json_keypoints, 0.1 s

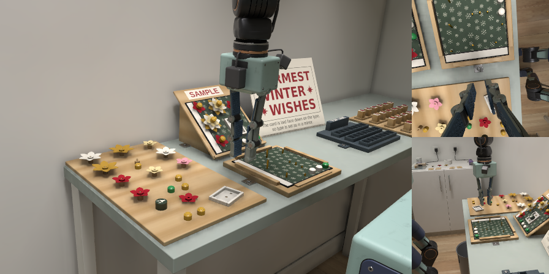R 459 -148 84, 0 -1 -100, -100 -7 0, 23. Base. Camera 1 422 363, 66 -67 -34, -70 -71 4
{"arm": {"points": [459.3, -146.7, 203.8, 480.6, -146.2, 83.8, 438.1, -148.9, 83.8]}, "base": [0.0, 0.0, 0.000]}

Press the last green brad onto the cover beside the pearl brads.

{"arm": {"points": [483.4, -93.7, 200.8, 505.3, -93.3, 80.9, 462.7, -93.9, 80.7]}}
